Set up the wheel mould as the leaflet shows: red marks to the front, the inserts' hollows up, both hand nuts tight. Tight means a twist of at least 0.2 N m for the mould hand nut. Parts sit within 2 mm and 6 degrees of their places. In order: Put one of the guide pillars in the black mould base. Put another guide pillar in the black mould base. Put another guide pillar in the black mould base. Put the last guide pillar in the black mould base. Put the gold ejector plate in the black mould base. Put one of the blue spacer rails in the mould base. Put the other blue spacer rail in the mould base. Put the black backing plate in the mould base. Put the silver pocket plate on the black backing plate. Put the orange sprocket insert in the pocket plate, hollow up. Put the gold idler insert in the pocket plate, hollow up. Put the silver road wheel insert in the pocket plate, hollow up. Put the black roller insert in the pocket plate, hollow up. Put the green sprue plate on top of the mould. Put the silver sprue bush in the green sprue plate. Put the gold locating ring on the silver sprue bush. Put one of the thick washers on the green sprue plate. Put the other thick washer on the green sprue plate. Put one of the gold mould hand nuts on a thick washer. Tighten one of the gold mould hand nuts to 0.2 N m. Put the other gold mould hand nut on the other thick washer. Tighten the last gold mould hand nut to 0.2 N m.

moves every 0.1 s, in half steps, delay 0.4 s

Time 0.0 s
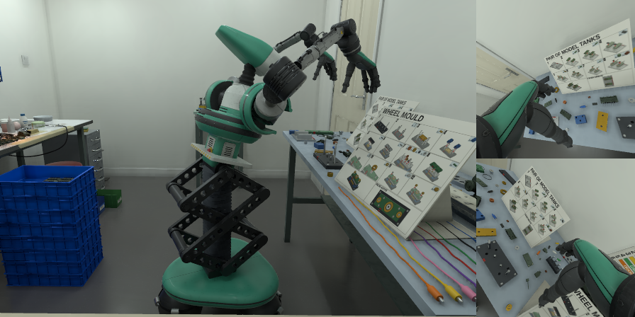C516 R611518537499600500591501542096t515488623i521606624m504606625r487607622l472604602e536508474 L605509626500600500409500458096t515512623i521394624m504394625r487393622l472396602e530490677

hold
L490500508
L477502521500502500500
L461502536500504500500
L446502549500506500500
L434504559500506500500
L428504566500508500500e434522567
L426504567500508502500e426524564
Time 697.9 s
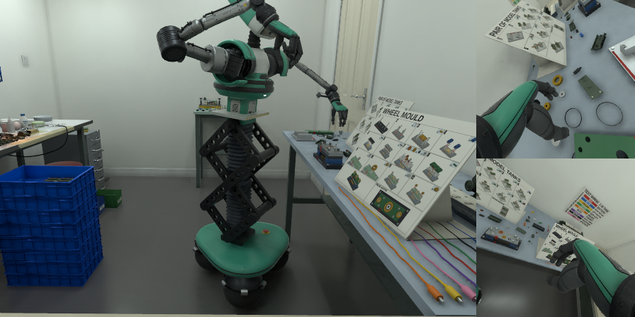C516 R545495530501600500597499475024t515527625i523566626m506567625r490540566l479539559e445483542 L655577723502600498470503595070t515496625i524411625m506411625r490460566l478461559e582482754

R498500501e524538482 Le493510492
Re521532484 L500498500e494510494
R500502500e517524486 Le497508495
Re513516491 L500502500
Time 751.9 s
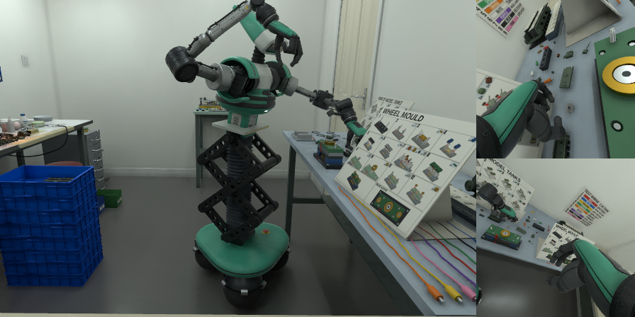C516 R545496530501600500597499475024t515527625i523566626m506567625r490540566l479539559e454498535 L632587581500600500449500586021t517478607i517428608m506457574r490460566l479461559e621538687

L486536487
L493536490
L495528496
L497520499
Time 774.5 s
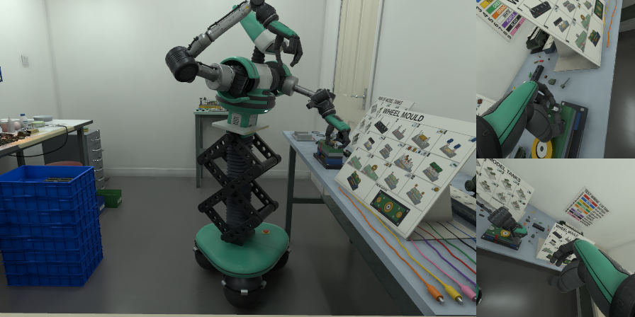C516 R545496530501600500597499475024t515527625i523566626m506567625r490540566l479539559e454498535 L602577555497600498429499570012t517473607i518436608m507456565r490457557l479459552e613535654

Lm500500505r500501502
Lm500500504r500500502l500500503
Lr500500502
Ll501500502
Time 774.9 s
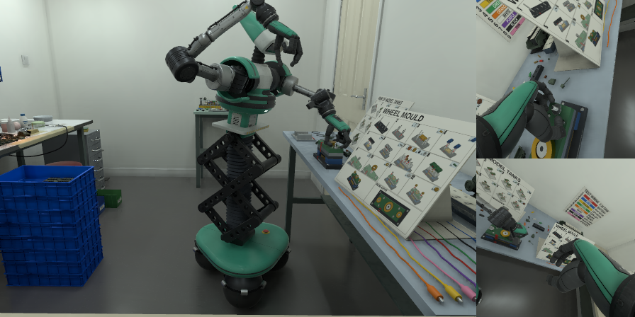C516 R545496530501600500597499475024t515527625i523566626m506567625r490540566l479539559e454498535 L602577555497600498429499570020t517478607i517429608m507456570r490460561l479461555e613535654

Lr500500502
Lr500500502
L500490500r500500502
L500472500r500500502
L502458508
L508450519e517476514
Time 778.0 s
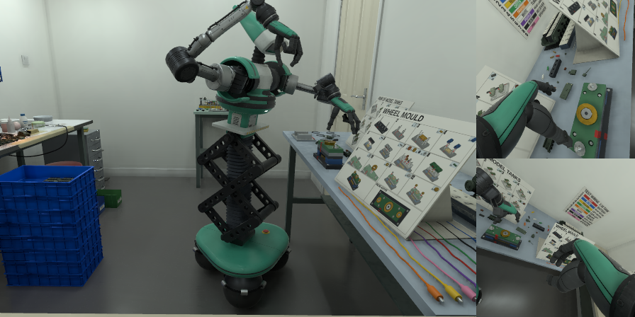C516 R545496530501600500597499475024t515527625i523566626m506567625r490540566l479539559e454498535 L613561579498600498429500570096t515510624i523396625m506396626r490460566l479461560e623530677

L521514602t500488500i500512500m500512500e487490614
L522514604502500499500t500488500i500512500m500512500e477486617
L522514604t500490500i500505500m500511500
L525512605t500498500i500505500m500505500
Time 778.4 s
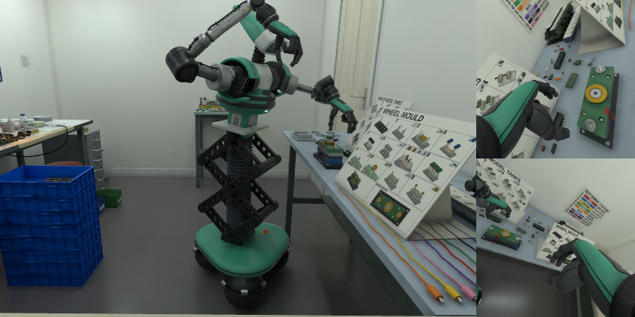C516 R545496530501600500597499475024t515527625i523566626m506567625r490540566l479539559e454498535 L617564596498600498429500570065t515493624i523415625m506412625r490460566l479461560e623531695

L525514605t500498500m500504500
L527514604t500499500i500502500
L531514604502500499500t500487498i500506499m500507499r500500498l500500498
L535514602t500499500i500501500m500501500r500499500l500501500
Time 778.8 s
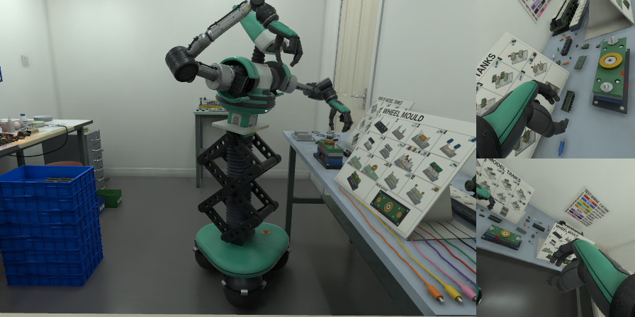C516 R545496530501600500597499475024t515527625i523566626m506567625r490540566l479539559e454498535 L622567618499600498429500570042t515482624i523425625m506425625r490460566l479461560e617527721

L538514600t500501500i500499500m500499500r500500501
L543514600r500500501l500500501
L545514599
L548514597
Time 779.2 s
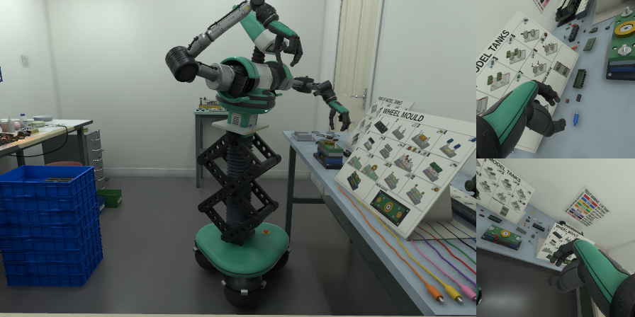C516 R545496530501600500597499475024t515527625i523566626m506567625r490540566l479539559e454498535 L629570640499600499429500570031t515475624i523430625m506430625r490460565l479461559e601517743

L552514595502500499500e447472524
L555512593
L558512589
L561514587
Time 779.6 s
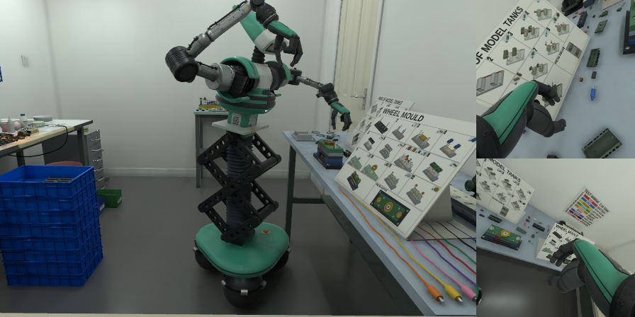C516 R545496530501600500597499475024t515527625i523566626m506567625r490540566l479539559e454498535 L639573661499600499429500570038t515480624i523427625m506427625r490460566l479461560e586506753

L563514586
L565514585
L564514584
L564514584501500497500
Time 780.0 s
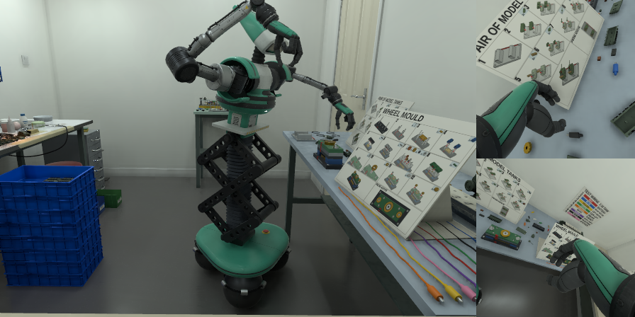C516 R545496530501600500597499475024t515527625i523566626m506567625r490540566l479539559e454498535 L652576680499600499429500570038t515480624i523427625m506427625r490460566l479461560e580503756

L563514582
L557510576
L550510566
L539508551
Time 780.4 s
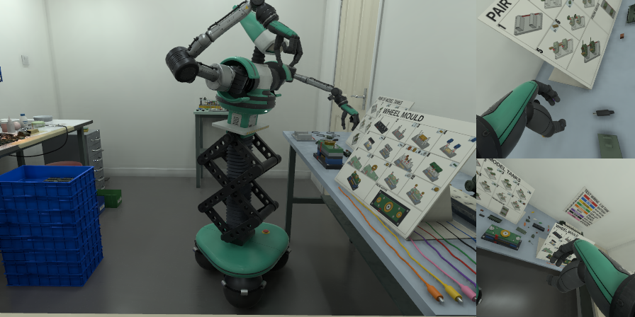C516 R545496530501600500597499475024t515527625i523566626m506567625r490540566l479539559e454498535 L666579698499600499429500570038t515480624i523427625m506427625r490460566l479461560e581504755

L528506535
L514502517
L503500505502500499500
hold
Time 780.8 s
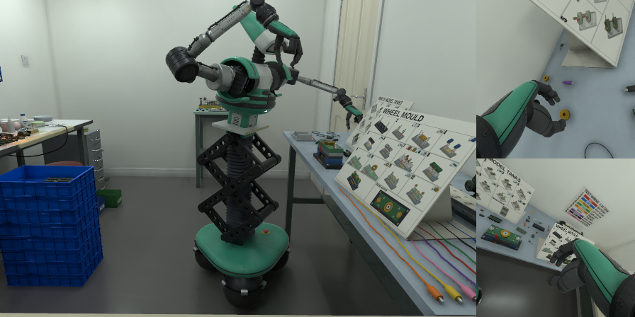C516 R545496530501600500597499475024t515527625i523566626m506567625r490540566l479539559e454498535 L677582712500600499429500570038t515480624i523427625m506427625r490460566l479461560e586508753

hold
hold
hold
hold
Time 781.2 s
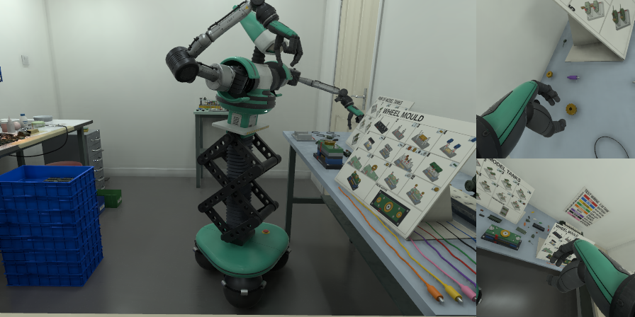C516 R545496530501600500597499475024t515527625i523566626m506567625r490540566l479539559e454498535 L679582715500600500429500570038t515480624i523427625m506427625r490460566l479461560e587509753

L495510491
L492522481
L491534480
L491538484
L495534491
L501526497
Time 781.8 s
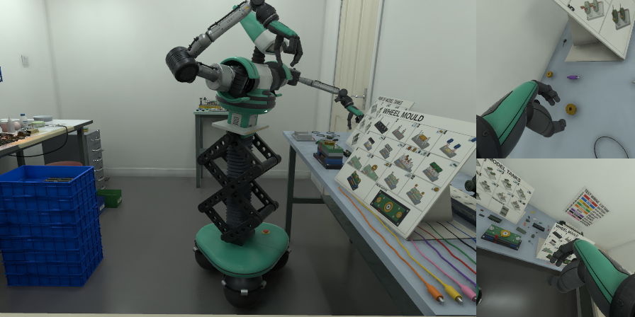C516 R545496530501600500597499475024t515527625i523566626m506567625r490540566l479539559e454498535 L679583713500600500429500570038t515480624i523427625m506427625r490460566l479461560e587509753

L500520500
L500516500
hold
L498506501t499499500
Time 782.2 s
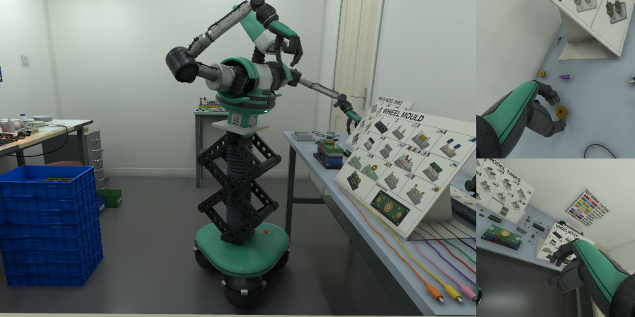C516 R545496530501600500597499475024t515527625i523566626m506567625r490540566l479539559e454498535 L677591711500600500429500570038t515480624i523427625m506427625r490460566l479461560e589510752

hold
L500506500
hold
L500500500
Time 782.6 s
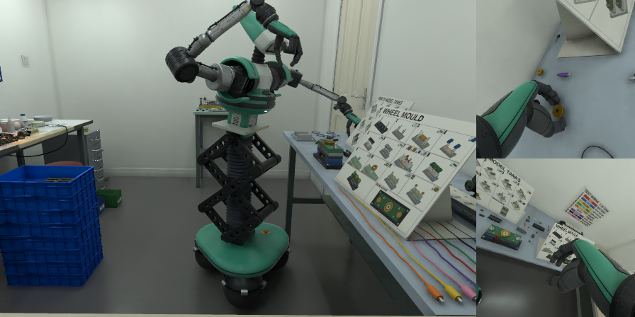C516 R545496530501600500597499475024t515527625i523566626m506567625r490540566l479539559e454498535 L677593711500600500429500570038t515480624i523427625m506427625r490460566l479461560e589511752

L500496500i501500500
hold
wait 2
Lt500498500i499503500m500502500
Lt500495500i499505500m500505500
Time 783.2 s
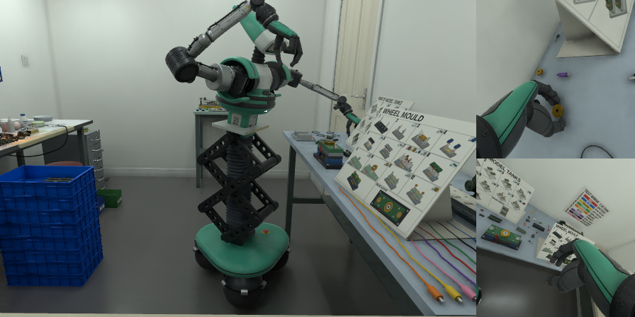C516 R545496530501600500597500475024t515527625i523566626m506567625r490540566l479539559e454498535 L677593711500600500429500570038t515480624i524427625m506427625r490460566l479461560e589510752

hold
Lt500496500i500505500m500505500
Lt500496500i500505500m500505500
Li500505500m500505500
Lt500496500i500505500m500505500
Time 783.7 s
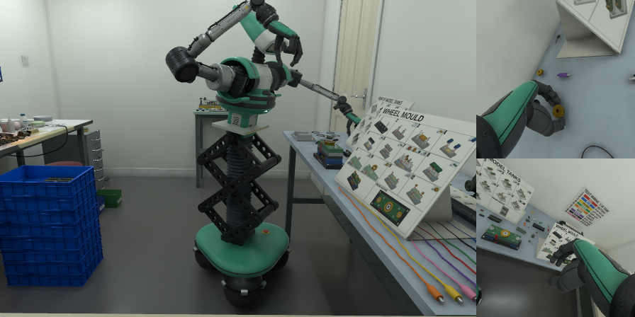C516 R545496530501600500597499475024t515527625i523566626m506567625r490540566l479539559e454498535 L677592711500600500429500570030t515476624i523431625m506431625r490460566l479461560e589510752

Lt500501500i501500500m500505500
Lt500498500i500501500m500501500
Lt501493498i499503499m500501499r500500499l500500499
Lt501490498i499504499m500502499r500500497l501500497
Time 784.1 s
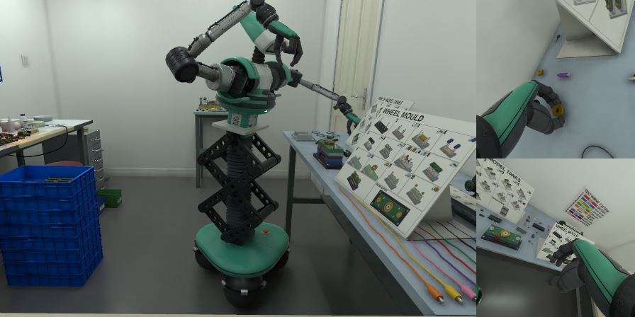C516 R545496530501600500597499475024t515527625i523566626m506567625r490540566l479539559e454498535 L677592711500600500429500570022t515473624i524436626m506436625r490460566l479461560e589510752

Lt501492498
Lm500503499r500500497
Lt500493498m500503498r500500497l501500498
Ll500500498
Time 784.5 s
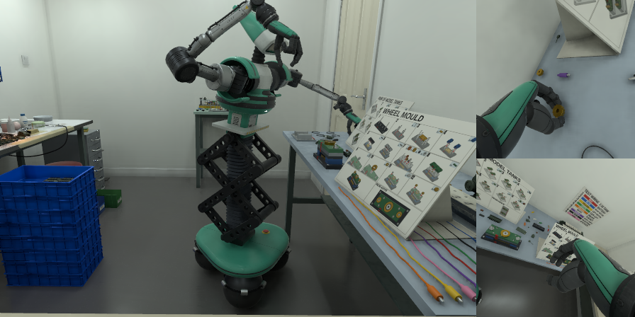C516 R545496530501600500597499475024t515527625i523566626m506567625r490540566l479539559e454498535 L677592711500600500429500570021t515472624i523436626m506437625r490460565l479461558e589510752

Lt500492498r500500497l500500498
Li499505499r500500497l500500498
L500496500m500504499l500499498
L500480500r500499497l500499498
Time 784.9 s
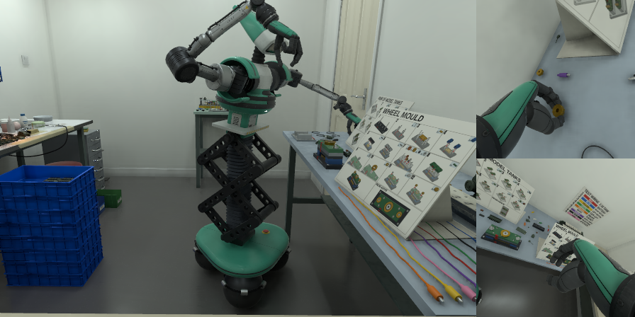C516 R545496530501600500597499475024t515527625i523566626m506567625r490540566l479539559e454498535 L677592711500600500429500570021t515472624i524436626m506437625r490460561l479461555e589510752

L498460496t501491498l500499498
L485450476i500505498
L471448454r499499499l500499499
L457450434e476486511
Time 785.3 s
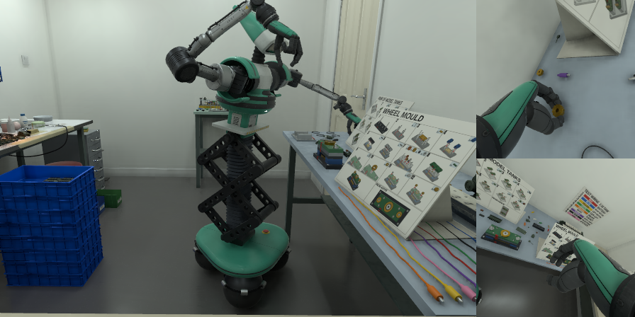C516 R545496530501600500597500475024t515527625i523566626m506567625r490540566l479539559e454498535 L677591711500600500429500570020t515472624i523437626m506437625r490460558l479460553e589510752

L450456420t501489498m500505498r499499499l500499499
L449458414r500498499
L446460413
L448460412
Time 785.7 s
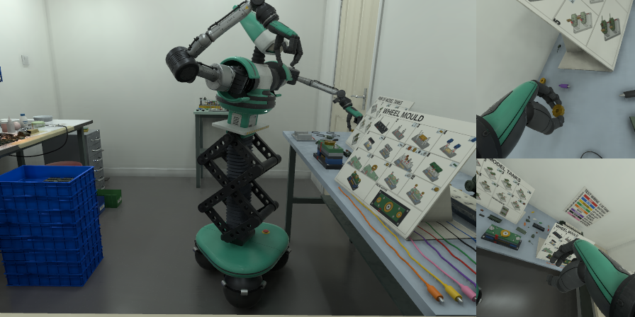C516 R545496530501600500597500475024t515527625i523566626m506567625r490540566l479539559e454498535 L672580702500600500429500570020t515472624i524437625m506437625r490459557l478459551e584506754

L448460412
L445460412
L445462412
L447466411
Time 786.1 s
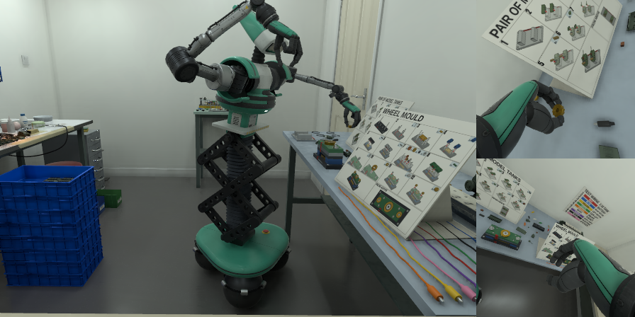C516 R545496530501600500597500475024t515527625i523566626m506567625r490540566l479539559e454498535 L660571684501600501429500570020t515472624i524437625m506437625r490457556l478458551e582504755

L446470409
L445476407
L443478408
L442482406
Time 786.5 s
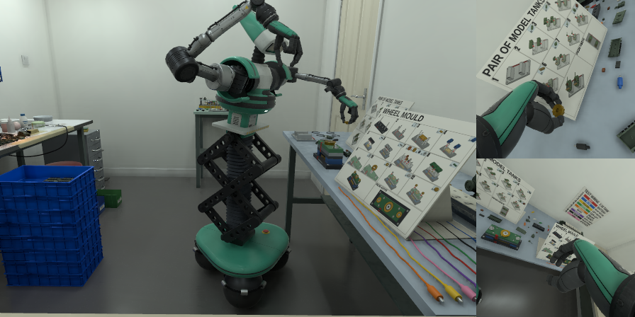C516 R545496530501600500597499475024t515527625i523566626m506567625r490540566l479539559e454498535 L648564665501600501429500570020t515472624i524437625m506437625r490457556l478458551e586506753

L442486406e574542439
L442490406e576540427
L442494406
L441500404
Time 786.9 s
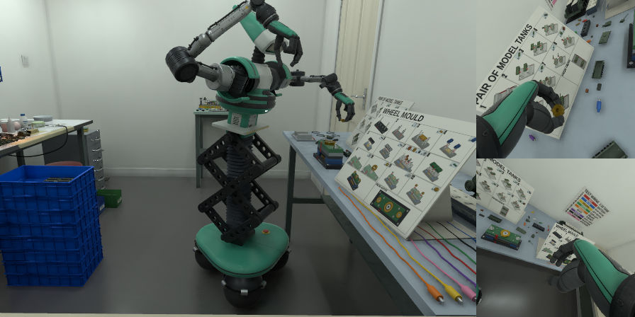C516 R545496530501600500597499475024t515527625i523566626m506567625r490540566l479539559e454498535 L635559645501600500429500570020t515472624i524437625m506437625r490457556l478458551e599514745

L441500404
L440504407t502490497
L440504407
L440504407e529516377
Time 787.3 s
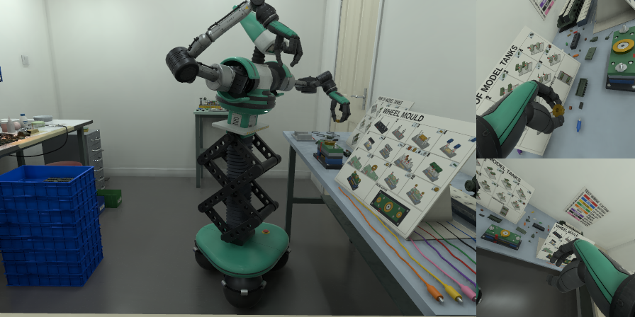C516 R545496530501600500597500475024t515527625i523566626m506567625r490540566l479539559e454498535 L623558625501600500429500570020t515472624i524437625m506437625r490457556l478458551e614523726

L443506408e518510379
L448512417e505512392
L456518431e496516413
L474526460e495512453
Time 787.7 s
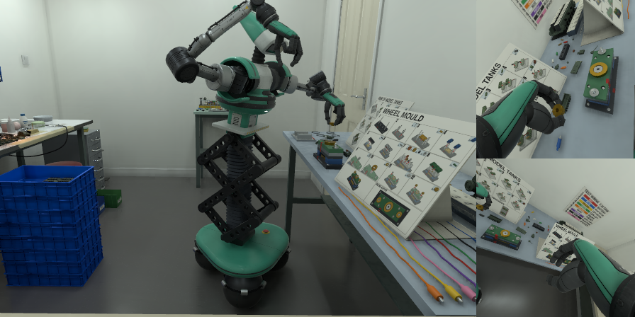C516 R545496530501600500597500475024t515527625i523566626m506567625r490540566l479539559e454498535 L610558605501600500429500570020t515471624i524437625m506437625r490457556l478458551e623529700

L490534485
L497522499
hold
L501500502
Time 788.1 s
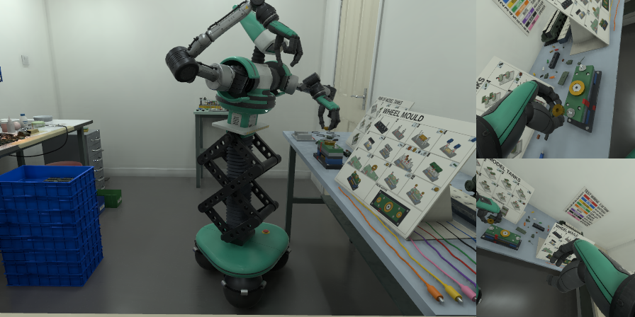C516 R545496530501600500597499475024t515527625i523566626m506567625r490540566l479539559e454498535 L601562591501600501429500570020t516471624i524436625m506437625r490457556l478458551e623532682

hold
hold
hold
hold
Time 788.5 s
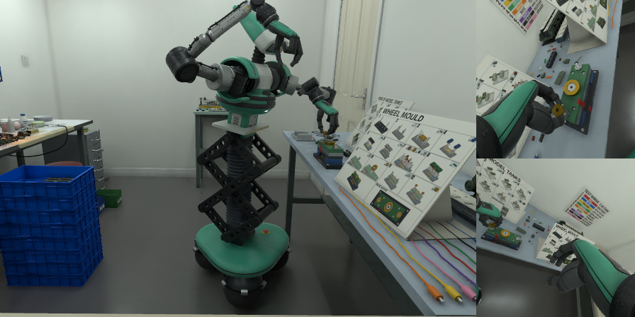C516 R545496530501600500597499475024t515527625i523566626m506567625r490540566l479539559e454498535 L600566591500600500429500570020t516471624i524436625m506437625r490457556l478458551e623533682

L501498502
L500498504
L500502504498500501500
L501506502
L500506500
L500506500
L500506500
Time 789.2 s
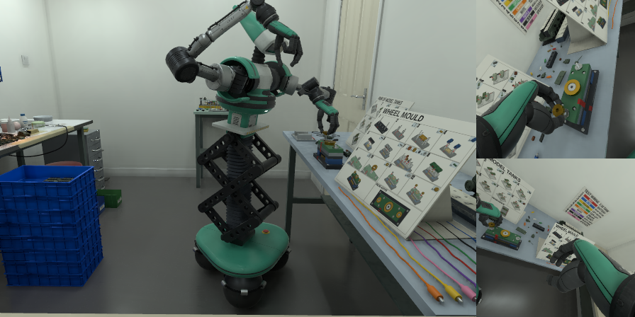C516 R545496530501600500597499475024t515527625i523566626m506567625r490540566l479539559e454498535 L600565591500600500429501570020t516471624i524436625m506437625r490457556l478458551e623533683

L500504500
L500502500
hold
hold
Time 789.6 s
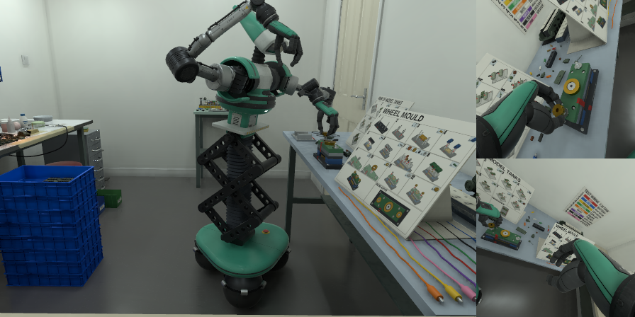C516 R545496530501600500597499475024t515527625i523566626m506567625r490540566l479539559e454498535 L601567591500600499429501570020t516471624i524436625m506437625r490457556l478458551e623534683

hold
hold
hold
hold
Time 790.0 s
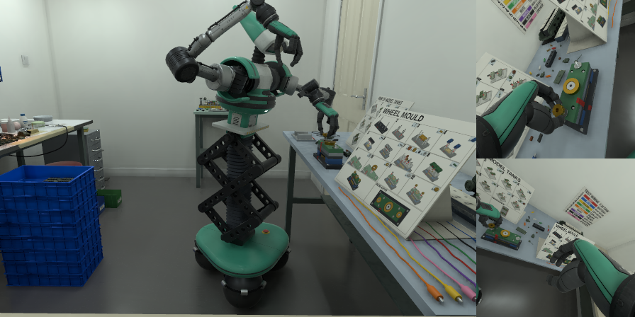C516 R545496530501600500597499475024t515527625i523566626m506567625r490540566l479539559e454498535 L601567591500600499429501570020t516471624i524436625m506437625r490457556l478458551e623534683

L500506500
L500514500
hold
L500504500
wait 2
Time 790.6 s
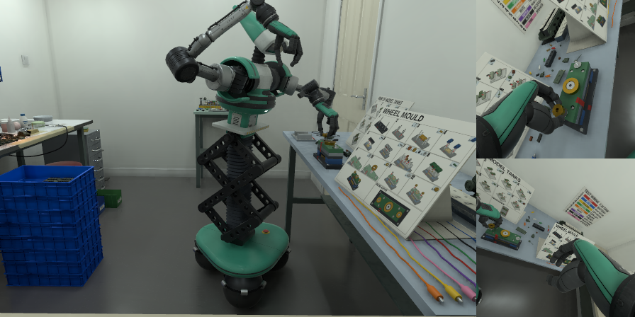C516 R545496530501600500597499475024t515527625i523566626m506567625r490540566l479539559e454498535 L601569591500600499429500570020t516472624i524436625m506437625r490457556l478458551e622535684

Lt500490497
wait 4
L500500500500526500500
L500500500500556500500
L501500502502580499500t500493499i499503500m500503499
L501500502500596500500t500492499e503476555
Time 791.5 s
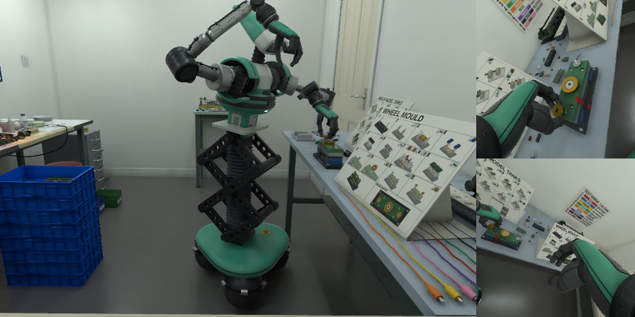C516 R545496530501600500597499475024t515527625i523566626m506567625r490540566l479539559e454498535 L601570591500600499429501570020t515472624i524437625m506437625r490457556l478458551e622535684

L501500502500602500500t500491498i499505499m500504499
L501500502500602500500t500490497i499506498m500505498
L500500500499602503500
L500500500499600503500
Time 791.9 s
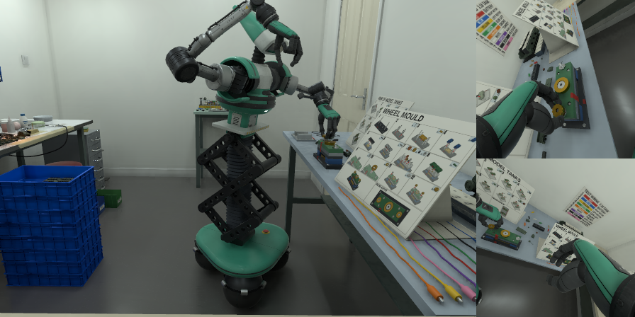C516 R545496530501600500597499475024t515527625i523566626m506567625r490540566l479539559e454498535 L600570591500600500476500597020t515472624i524436626m506437625r490457556l478458551e623532694

L500500500500602500500
L498498501500606500500
L498498501501606502500
L498498501503606501500e492492406
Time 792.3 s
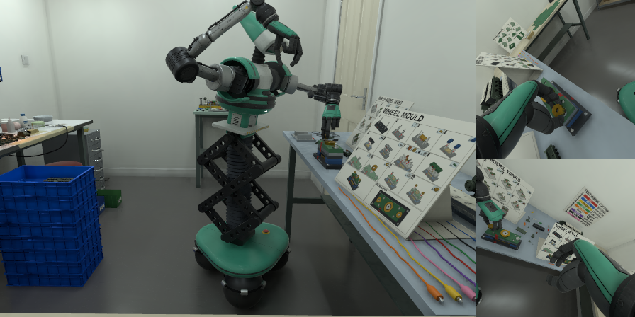C516 R545496530501600500597499475024t515527625i523566626m506567625r490540566l479539559e454498535 L601570591500600500549500587020t515471624i524437625m506437625r490457556l478458551e624530693

L498498501502606499500
L498498501500606500500
L496498502500596500500e483470418
L498498501501582497500e487450434
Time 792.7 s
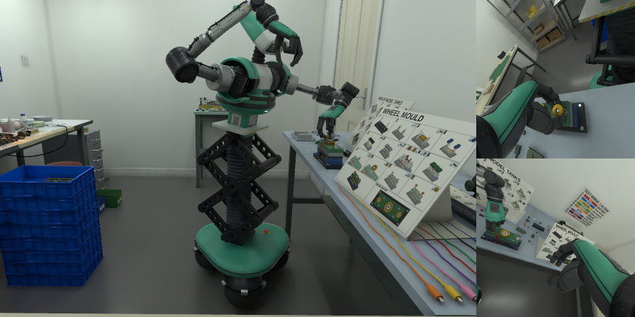C516 R545496530501600500597500475024t515527625i523566626m506567625r490540566l479539559e454498535 L601570591500600499596500528020t515472624i524437625m506437625r490457556l478458551e623531677

L498498501501550497500
L498498501502520499500e496482484
hold
hold
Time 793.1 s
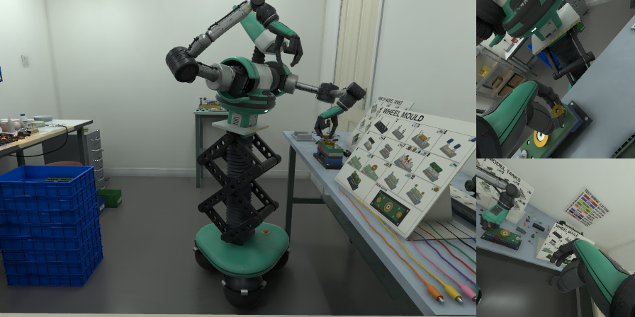C516 R545496530501600500597500475024t515527625i523566626m506567625r490540566l479539559e454498535 L601570591499600499591500459020t515472624i524437625m506437625r490457556l478458551e619525659

L498498501499498498500t500490498i499503499m500503499
Lt500496500i500501500m500501500e504488503
Lt500501500i500499500m500499500
L500498500500494500500i500499500m500499500e503486505
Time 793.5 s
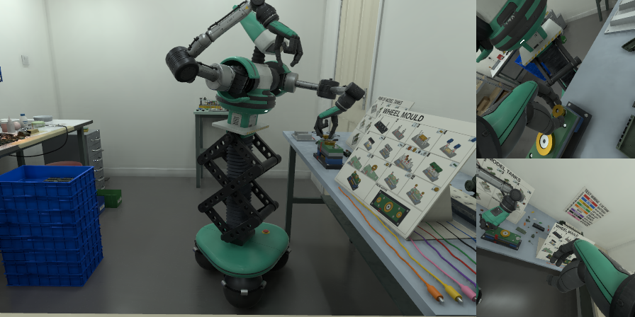C516 R545496530501600500597500475024t515527625i523566626m506567625r490540566l479539559e454498535 L601570591499600500587501451020t515472624i524437625m506438625r490457556l478458551e619523657

L500498500500470500500t500502500i500498500m500498500e510494522
L500498500500442500500t500502500i500497500m500497500
L501502502500414500500t500503500i500497500m500497500
L503500501498394501500
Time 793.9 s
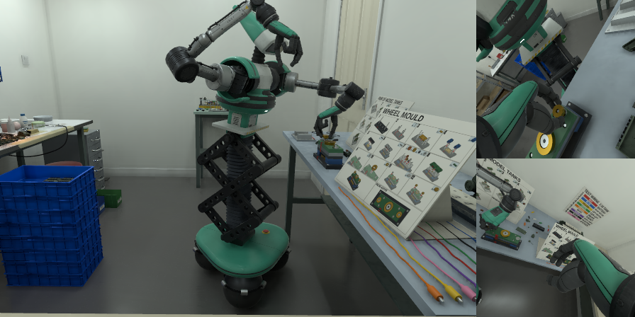C516 R545496530501600500597499475024t515527625i523566626m506567625r490540566l479539559e454498535 L601570591500600499588500453023t515474624i524436625m506437625r490457556l478458551e619520658

L503500501498384501500i500497500m500497500r500501502l500501501
L501498502498382501500t500499500i500497500m500497500r500503503l501502505e513498607
L500498500498386501500t500499500m500497500r500501505l500501504
L500498500498392501500r500501503l501502504
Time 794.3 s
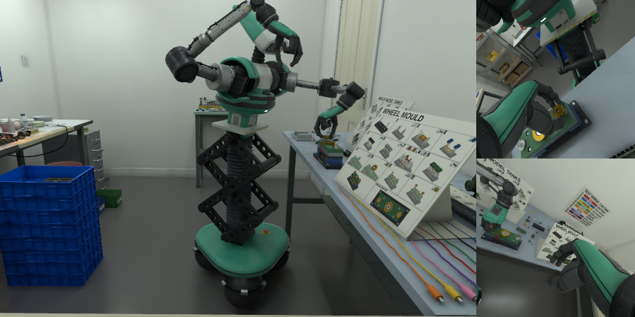C516 R545496530501600500597499475024t515527625i523566626m506567625r490540566l479539559e454498535 L601570591501600500600499510029t515477624i524433625m506433625r490457556l478458551e624523672

L500498500496400502500r500499504l500501504
L500498500496408500500r500501505l501501504e500472541
L500498500497414499500r500501505l500499503e501466518
L499498498500414500500l501500502
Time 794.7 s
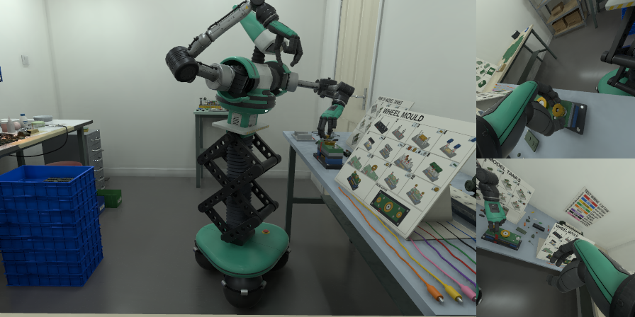C516 R545496530501600500597499475024t515527625i523566626m506567625r490540566l479539559e454498535 L601570591500600501559499581031t515476624i524430625m506430625r490459560l478460555e626521691

L499498498500412500500l500500501
L499500498500404500500
L499500498500394500500
L499498498499392498500e500508411
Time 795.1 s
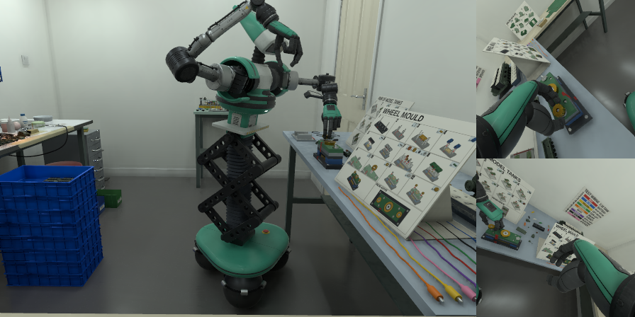C516 R545496530501600500597499475024t515527625i523566626m506567625r490540566l479539559e454498535 L601570591500600500497500600032t515476624i524430625m506430625r490460566l479461559e626515696

L499498498499402498500
L499498498501428497500
L498500501502464499500
hold
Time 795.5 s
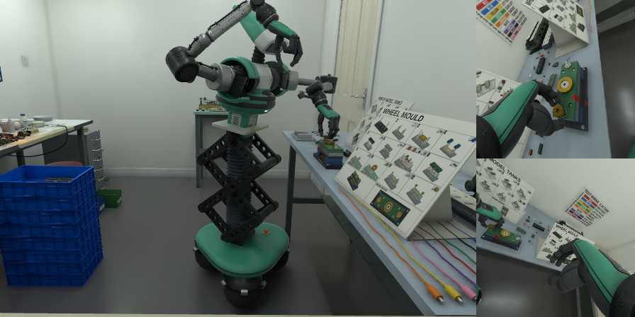C516 R545496530501600500597500475024t515527625i523566626m506567625r490540566l479539559e454498535 L601570591498600499430499571032t515476624i524430625m506430625r490460566l478461560e626518684

hold
hold
Lt500495500i500505500m500504500
hold
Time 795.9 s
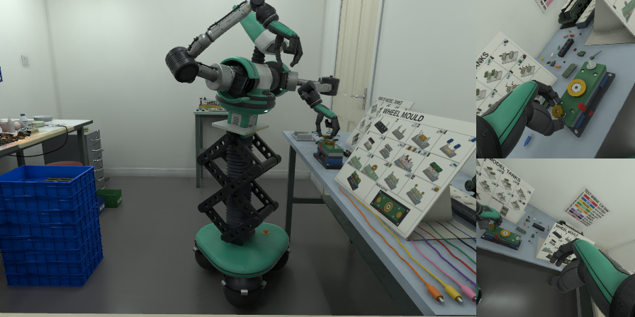C516 R545496530501600500597500475024t515527625i523566626m506567625r490540566l479539559e454498535 L601569591499600499410500544032t515476624i524430625m506430625r490460566l478461560e625519675

L500500500500502500500i500505500m500504500
L500500500500506500500t500501500i500504500m500504500
L503500501500528500500t501492498i499503499m500503499r500500499l501500499e504492528
L503500501500556500500t502479494i498509497m500508497r500500497l501499498
